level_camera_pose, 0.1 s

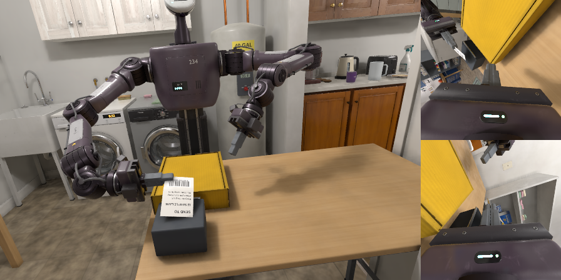R -136 305 548, 100 1 4, 2 -97 -24, 0. L 46 292 666, -51 72 -47, 64 68 35, 0. Base. Camera 436, -3 35 94, 100 8 0
R466576387600501504502403476000 L512573417449572453564568535000 B500500500

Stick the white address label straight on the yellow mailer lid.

R466574387600500504501403476000
